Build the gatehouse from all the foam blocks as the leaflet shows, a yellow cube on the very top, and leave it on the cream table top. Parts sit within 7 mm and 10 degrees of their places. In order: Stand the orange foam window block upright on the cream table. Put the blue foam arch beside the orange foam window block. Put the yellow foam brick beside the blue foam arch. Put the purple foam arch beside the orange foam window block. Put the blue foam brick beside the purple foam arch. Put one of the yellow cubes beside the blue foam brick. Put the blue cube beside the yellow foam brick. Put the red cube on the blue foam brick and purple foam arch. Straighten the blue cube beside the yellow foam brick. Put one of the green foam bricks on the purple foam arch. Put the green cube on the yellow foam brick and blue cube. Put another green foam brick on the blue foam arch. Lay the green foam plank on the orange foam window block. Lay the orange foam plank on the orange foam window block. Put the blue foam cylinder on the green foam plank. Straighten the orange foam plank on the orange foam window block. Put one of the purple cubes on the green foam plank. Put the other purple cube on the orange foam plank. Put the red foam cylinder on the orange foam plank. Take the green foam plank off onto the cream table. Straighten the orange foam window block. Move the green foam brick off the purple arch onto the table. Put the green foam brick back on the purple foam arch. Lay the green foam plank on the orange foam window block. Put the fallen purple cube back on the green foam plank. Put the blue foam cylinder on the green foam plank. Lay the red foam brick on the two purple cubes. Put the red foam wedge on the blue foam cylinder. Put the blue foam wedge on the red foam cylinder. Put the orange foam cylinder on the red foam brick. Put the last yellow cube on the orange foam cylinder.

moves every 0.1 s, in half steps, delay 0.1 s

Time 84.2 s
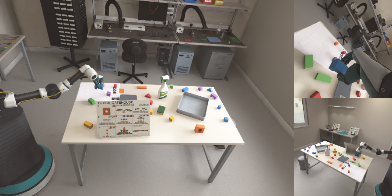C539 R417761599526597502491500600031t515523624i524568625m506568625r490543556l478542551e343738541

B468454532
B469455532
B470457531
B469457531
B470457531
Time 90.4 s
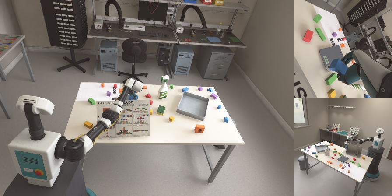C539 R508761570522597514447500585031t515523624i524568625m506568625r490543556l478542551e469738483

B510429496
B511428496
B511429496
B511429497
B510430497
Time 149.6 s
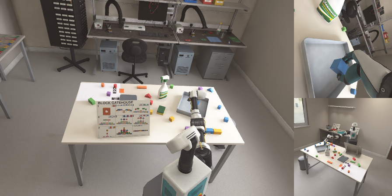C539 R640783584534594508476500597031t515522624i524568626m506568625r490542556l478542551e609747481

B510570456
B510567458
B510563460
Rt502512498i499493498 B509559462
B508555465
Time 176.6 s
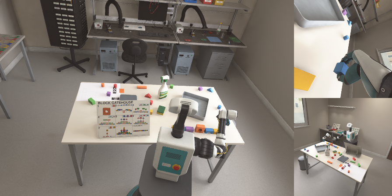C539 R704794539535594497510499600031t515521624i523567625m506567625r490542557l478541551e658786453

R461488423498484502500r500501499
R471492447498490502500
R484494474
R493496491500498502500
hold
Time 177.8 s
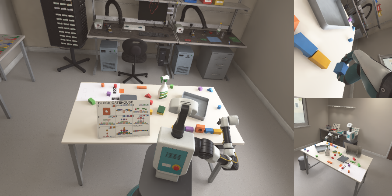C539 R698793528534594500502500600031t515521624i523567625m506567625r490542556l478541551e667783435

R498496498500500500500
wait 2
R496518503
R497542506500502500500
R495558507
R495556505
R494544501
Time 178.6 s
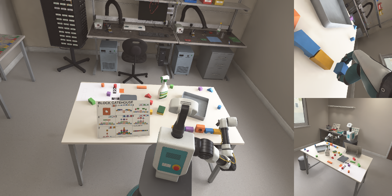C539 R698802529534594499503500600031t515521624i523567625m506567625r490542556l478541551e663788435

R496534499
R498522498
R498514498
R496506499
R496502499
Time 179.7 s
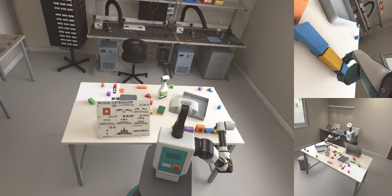C539 R698808529534594499503500600031t515521624i523567625m506567625r490542556l478541551e661790434

R508492499
R508496499
R508498499
R504500499
R500500498500498500500
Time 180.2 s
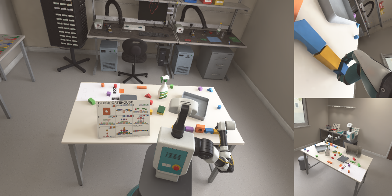C539 R700808529534594499503500600031t515521624i523567625m506567625r490542556l478541551e662789434

R498500498
hold
hold
Rt500507499i500496499m500498499
Rt499500500i500499500m500499500
Rt500498500i500502500m500502500
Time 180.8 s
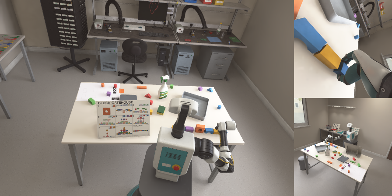C539 R700809529534594499502500600031t515521624i524567625m506568625r490542556l478541551e662789434

Rt500496500i500505500m500504500
Rt501491500i500513500m500513500r500499502l500499501
Rt501492500m500511500r500497503l500498505
Rt500497500i500507500m500507500r500498506l500499504
Rt500501500
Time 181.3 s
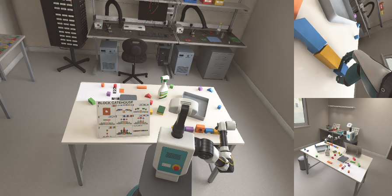C539 R700809529534594499502500600053t515512625i524579625m506580625r490540559l478540554e662789434

Rr500500503l501499504
Rr500500502l501499504
R498488498r500500502l501499504
R498474498r500500502
R494454503500498500500r500500502
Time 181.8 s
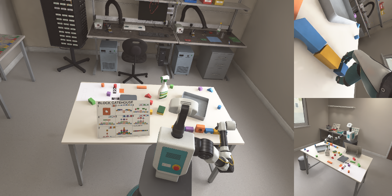C539 R700807529534594499502500600051t515514625i524580625m506580625r490540564l479539559e662789434

R489436512498494502500r500500502
R474434530499486506500
R455444555496478513500
R438460575494472515500
R431464588494468517500
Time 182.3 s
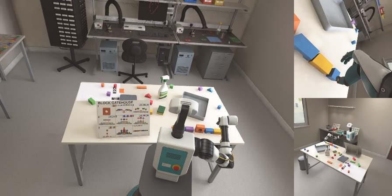C539 R693795538527596501489502599051t515514625i524580625m506580625r490540566l479539560e659786450

R434470582496470515500
R445474568498474512500
R460482546497482508500
R479488521
R493494505500498502500
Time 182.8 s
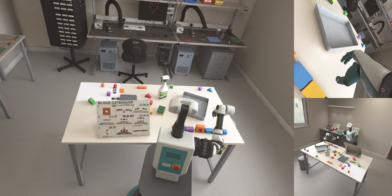C539 R681791553518598502471504595051t515514625i524580625m506580625r490540566l479539560e651782469

hold
hold
B500500501
B500503508
B501508520
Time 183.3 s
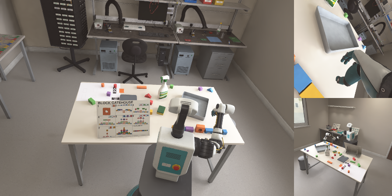C539 R681791553517598502470503595051t515514625i524580625m506580625r490540566l479539560e650782470

B501514535
B502520549
B502525561
B502528569
B501529574
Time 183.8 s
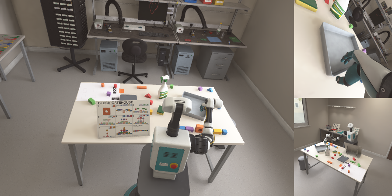C539 R648791574517598505455503589051t515514625i524580625m506580625r490540566l479539560e629782488

B501530576
B501530575
B502528571
B502525563
B501520551
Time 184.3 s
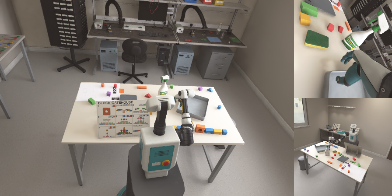C539 R585791596515598510432503573051t515514625i524580625m506580625r490540566l479539560e595782507

B501515539
B501509524
hold
R501498498
hold
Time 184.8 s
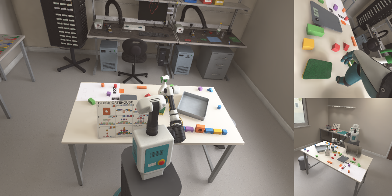C539 R568791599514598511426503568051t515514625i524580625m506580625r490540566l479539560e584782511

hold
hold
hold
hold
hold
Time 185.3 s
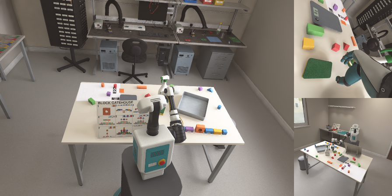C539 R568791599514598511426503568051t515514625i524580625m506580625r490540566l479539560e584782511

R475500507497492503500
R448504520493484506500
R419508534490476509500
R408512540489472511500
R403512540489472511500
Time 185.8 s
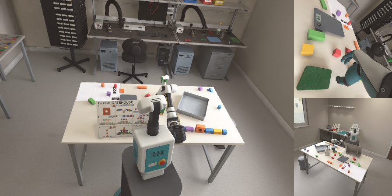C539 R555793605507600506418503557051t515514625i524580625m506580625r490540566l479539560e573776518

R411510537491472511500
R427506530492478510500
R443504524495482507500
R467500512497490503500
R484498502
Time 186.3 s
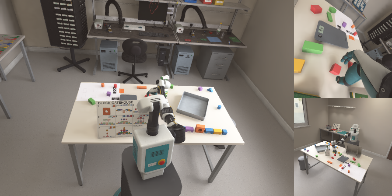C539 R539796612500600500409500542051t515514625i524580625m506580625r490540566l479539560e561759526

hold
R500496496502500501500
hold
hold
R500518496
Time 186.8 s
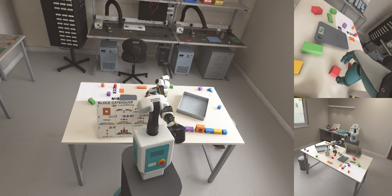C539 R539796612500600500409500541051t515514625i524580625m506580625r490540566l479539560e561758526

R500542496
R500554496
R499548497
R499534497
R498526495
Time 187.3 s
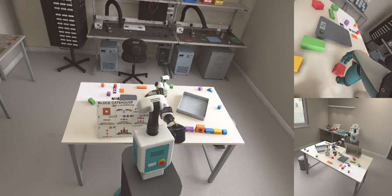C539 R539807612500600500409500542051t515514625i524580625m506580625r490540566l479539560e561760526

R498512495
hold
hold
R500496496
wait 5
Rt500505500i500495500m500495500
hold
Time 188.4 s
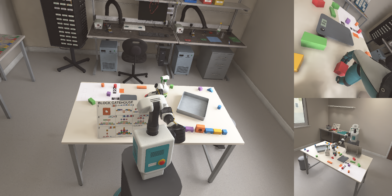C539 R539809612500600500409500542046t515516625i524577626m506577625r490540566l479539560e561761525

Rt500505500i500495500m500495500
Rt500505500i500495500m500495500
Rt500504500i500495500m500495500
Rt500504500i500495500m500495500
Rt500505500i500494500m500495500
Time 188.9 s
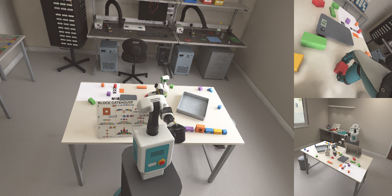C539 R539809612500600500409500542033t515522625i524570626m506570626r490540566l479539560e561761525

Rt500501500i500494500m500495500
Rt500504499i500498499m500499499
Rt501509498i499498499m500498499r500501498l500501498
Rt501515497i499497499m500497498r500500497l501500497
Rt501513497i499495499m500495498r500500497l501500497
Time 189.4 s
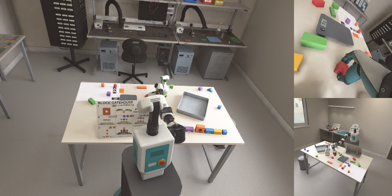C539 R539809612500600500409500542031t515523624i523569626m506569625r490540564l479539558e561761525

R498488495i500493498m500494498r500500497l501500497
R498474495m500493498r500500497
R501458492500502500500r500500497l500500498
R503444488500504500500i499494499r500500497l500500498
R511442479500510500500
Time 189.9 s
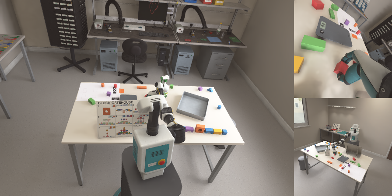C539 R539803612500600500410500543031t515523624i524568625m507569625r490540560l479539554e561762525

R519446465500518500500r500501497l500501498
R526454452500522500500
R533458440500526500500
R538458429498530499500r499501499l500501499
R541462426498530499500
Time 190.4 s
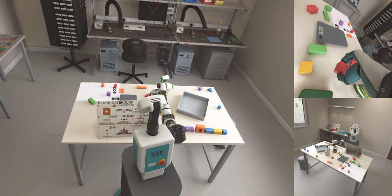C539 R545792601500600501419500559031t515523624i524568625m507569625r490541557l479540552e569777517

R536468435497526501500
R525478456499518502500r500502499l500501499
R512488477
hold
R499496497498500499500
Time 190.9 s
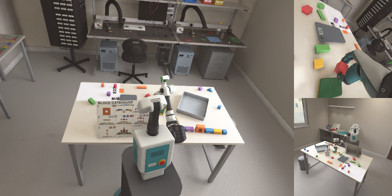C539 R551788591500600501427499569031t515523624i524568625m507569625r490543556l478542551e577784511

hold
hold
B500501499
B500504491
B501510478
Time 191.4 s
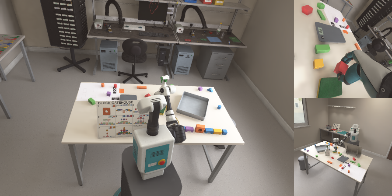C539 R553788591500600500429500570031t515523624i524568625m507569625r490543556l478542551e577784511

B501516463
B502522450
B502527438
B503531430
B503533426
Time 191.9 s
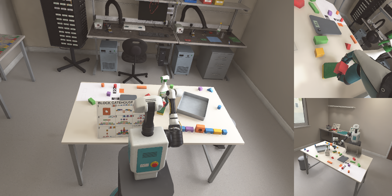C539 R574788579500600500445500583031t515523624i524568625m507569625r490543556l478542551e580784498

B504534423
B504533426
B503530430
B502526440
B502522451
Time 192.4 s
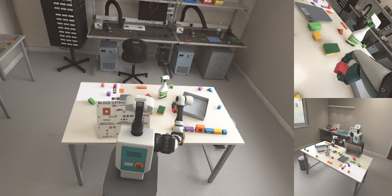C539 R595788561500600500467500594031t515523624i524568625m507569625r490543556l478542551e582784479

B501516464
B501509479
hold
hold
hold
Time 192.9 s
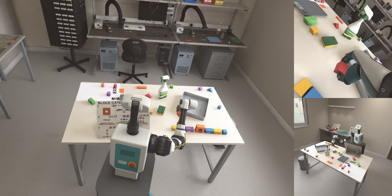C539 R600788557500600500472500596031t515523624i524568625m507569625r490543556l478542551e582784474

hold
hold
hold
hold
hold
R501500478500508500500
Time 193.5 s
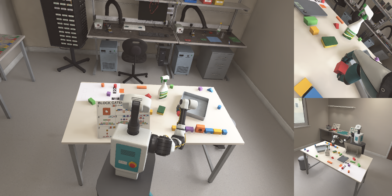C539 R599788557500600500472500596031t515523624i524568625m507569625r490543556l478542551e581784474

R504506455500516500500
R507512429500524500500
R507514418500528500500t502512498
R507514416500530500500
R506512423500528500500
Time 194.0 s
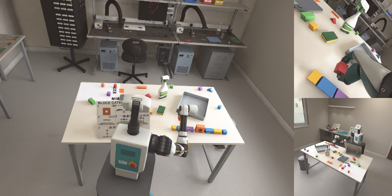C539 R601792540500600500492500600031t516523624i524568625m507568625r490543556l478542551e588791457

R506510437500522500500
R504506451498516500500
R500502472498510500500
hold
hold
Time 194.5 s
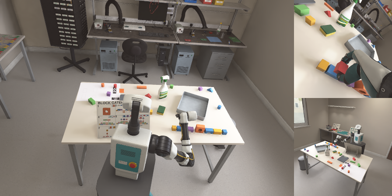C539 R602793532500600500503500600031t516523624i524568625m507568625r490543556l478542551e594792444

hold
hold
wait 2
R500498500
hold
hold
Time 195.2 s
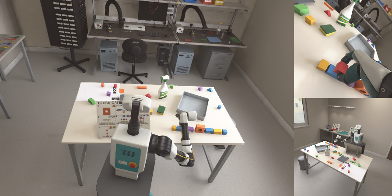C539 R602793532500600500503500600031t516523624i524568625m507568625r490543556l478542551e594791444

hold
R500510498
R504522497502498500500t500512498m499495499
R504530497
R502522498
R498518498
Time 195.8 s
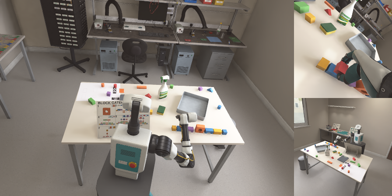C539 R603798532500600500502500600031t516523625i524569625m506569626r490543556l478542551e594792440

R496510499
R496504501
R498500500
hold
hold
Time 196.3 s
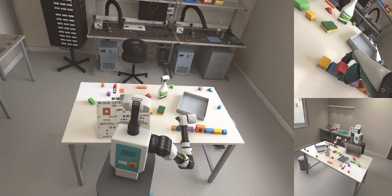C539 R603800532500600501502499600032t515522625i524569626m506569626r490543556l478542551e594793440

Rt500506499i500497499m500497499
Rt499500500i500499500m500499500
Rt500498500i500502500m500502500
Rt500496500i500504500m500505500
Rt500491500i500511500m500512500r500499502l500499501
R498496498m500510500r500497503l501497503
Rt500495500m500506500r500499505l500499504
Ri500502500r500499504l500499503
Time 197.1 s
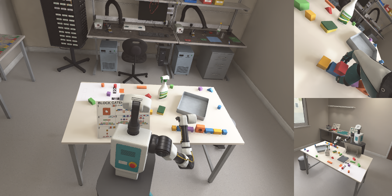C539 R603800532500600500502500600052t515513625i524580626m506580626r490541560l478540554e594793440

Rl500501504
Rt500501500r500500502l501499504
R498488498r500500502l501499504
R498472498r500500502
R506452499500500498500r500500502
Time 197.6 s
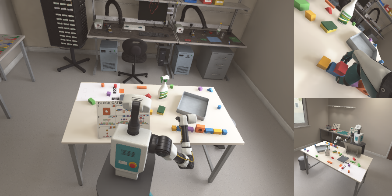C539 R603798532500600500502500600051t515514625i524580626m506580626r490541564l479539559e594793440

R518438500499500494500r500500502
R546442498498500488500r500500502
R578462498500498482500
R604482496501498478500
R614492495501500476500
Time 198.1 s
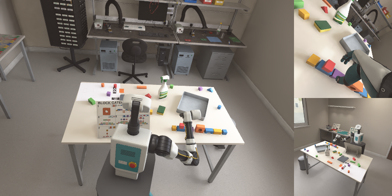C539 R620789531512599500501500600051t515514625i524580626m506580626r490541566l479539559e603784441

R616494495501500476500
R616494495501500476500
R615494497501498476500
R615494497501498474500
R615494497501500474500
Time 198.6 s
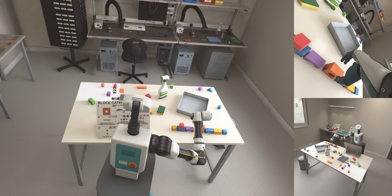C539 R646788531529596500500500600051t515514625i524580626m506580626r490541566l479539559e610776439

R616496495501500474500
R616496495501500474500
R616496495501498474500
R614496495501500474500
R614496495501500474500
